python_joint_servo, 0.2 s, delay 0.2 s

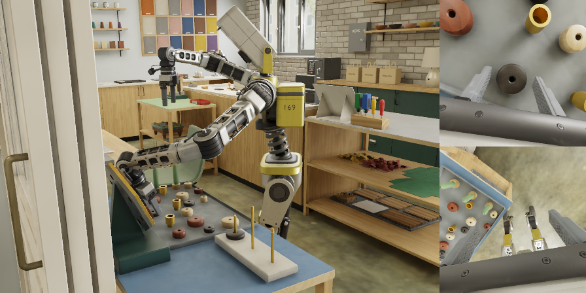R joints 113 13 -93 75 -68 98 -117, 465 -23 1183, 0 0 -100, 0 -100 0, 110. L joints 44 57 -51 63 90 -94 51, 408 414 853, -26 -34 -91, -80 60 0, 67. Torso joints 472. Base. Camera -126 1788 1417, 19 -95 -23, -98 -19 -3
right.servo_j([1.980, 0.223, -1.617, 1.309, -1.195, 1.715, -2.037])
right.gripper.move(0.110)
left.servo_j([0.772, 0.994, -0.897, 1.094, 1.567, -1.636, 0.893])
left.gripper.move(0.067)
torso.move(0.472)
base.move(0.000, 0.000, 0.000)

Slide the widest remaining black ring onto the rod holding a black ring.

left.servo_j([0.763, 0.980, -0.900, 1.071, 1.559, -1.618, 0.877])
